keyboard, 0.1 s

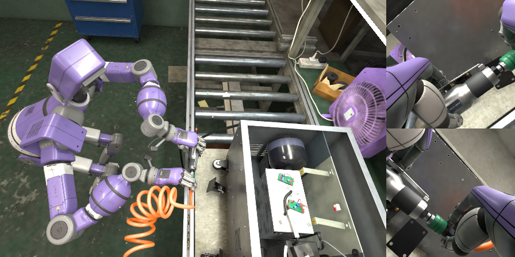R 36 815 289, 73 65 -20, 66 -75 0, 11, tips 15 32 124, 20 58 125, 4 59 126, -13 57 122. L 48 821 432, 34 94 0, -93 34 11, 35, tips 15 -22 124, 21 -71 125, 4 -71 125, -13 -72 122. Camera 1689, 4 83 56, 100 -5 0

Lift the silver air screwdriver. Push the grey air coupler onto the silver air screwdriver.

R> w1 x11 L> x15
